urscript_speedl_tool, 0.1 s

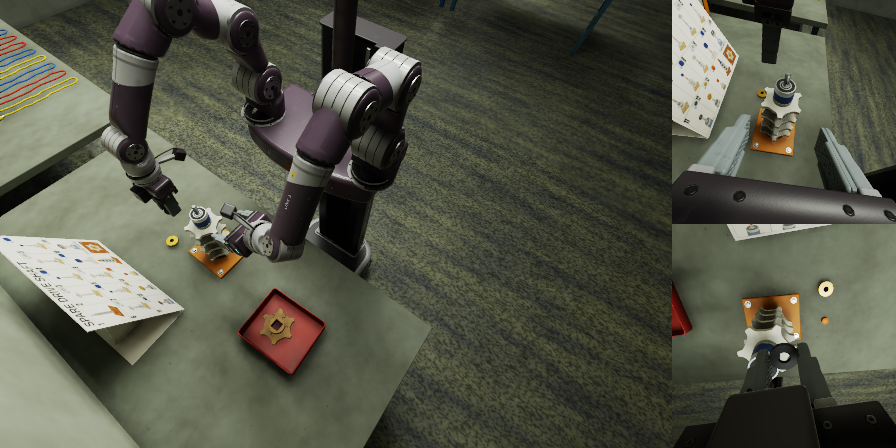R -410 712 474, 0 100 -1, -85 0 52, 30. L -225 668 390, -66 57 49, 59 0 80, 72. Base. Camera 1001, 4 85 52, 100 -4 0

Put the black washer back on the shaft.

speedl(in_tool([-0.119, -0.113, -0.010, 0.00, 0.00, 0.00]), a=5) # right
rq_move(254) # right
speedl(in_tool([0.000, 0.000, 0.000, 0.00, 0.00, 0.00]), a=5) # left
rq_move(61) # left
set_base([0.000, 0.000, 0.00])
